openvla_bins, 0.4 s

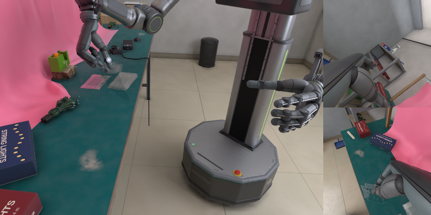R -193 -143 823, 56 72 40, -68 68 -28, 0, tips 18 47 149, 19 64 150, 7 53 77, -12 50 68, -26 49 62. L 234 -30 528, -100 -2 -7, -6 -43 90, 114, tips 18 13 147, 25 -124 148, 5 -124 149, -15 -125 145, -33 -123 122. Camera 1232, 3 -85 -52

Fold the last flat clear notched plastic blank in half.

117 141 118 116 122 135 0 128 128 128 128 128 128 128 128 128 128 128 128 128 128 128 128 128 128 128 128 128 255 128 128 128 128 128 128 128 128 128 128 128 128 128 128 128
